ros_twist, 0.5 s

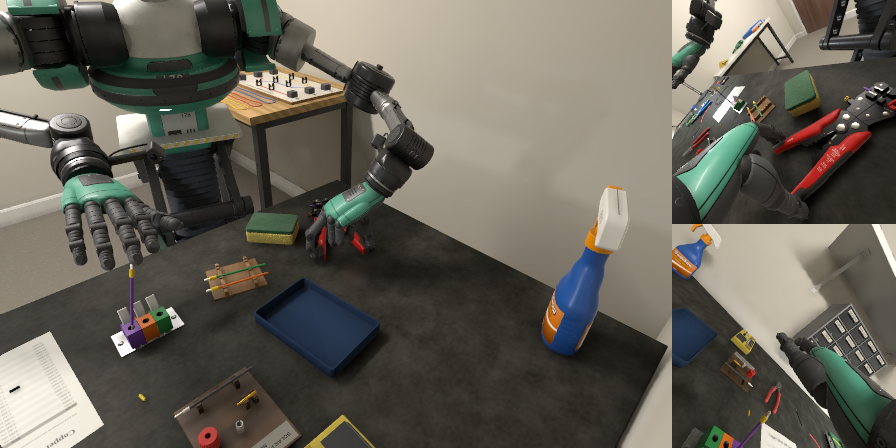R 599 -132 139, 57 -3 -82, 79 30 54, 29, tips 64 98 78, 24 139 101, 4 145 110, -20 132 109, -40 107 98. L 519 206 17, 1 -3 -100, 23 97 -2, 94, tips 15 8 124, 23 -102 125, 6 -101 125, -10 -40 66, -21 -39 59. Base. Camera 1059 -67 457, -76 36 -54, 43 90 0

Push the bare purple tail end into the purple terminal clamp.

right_twist: {linear: {x: -0.002, y: 0.002, z: -0.039}, angular: {x: 0.00, y: 0.00, z: 0.00}}
right_gripper: {position: 0.030}
right_thumb: {thumb_x: -0.001, thumb_y: -0.002, thumb_z: 0.000}
right_index: {index_x: 0.001, index_y: 0.002, index_z: -0.003}
right_middle: {middle_x: 0.000, middle_y: 0.011, middle_z: -0.008}
right_ring: {ring_x: 0.005, ring_y: 0.013, ring_z: -0.012}
right_little: {little_x: 0.002, little_y: 0.008, little_z: -0.007}
left_twist: {linear: {x: 0.000, y: 0.000, z: 0.000}, angular: {x: 0.00, y: 0.00, z: 0.00}}
left_gripper: {position: 0.094}
left_thumb: {thumb_x: 0.000, thumb_y: 0.000, thumb_z: 0.000}
left_index: {index_x: 0.000, index_y: 0.000, index_z: 0.000}
left_middle: {middle_x: 0.000, middle_y: 0.000, middle_z: 0.000}
left_ring: {ring_x: 0.000, ring_y: 0.000, ring_z: 0.000}
left_little: {little_x: 0.000, little_y: 0.000, little_z: 0.000}
cmd_vel: {linear: {x: 0.000, y: 0.000}, angular: {z: 0.000}}
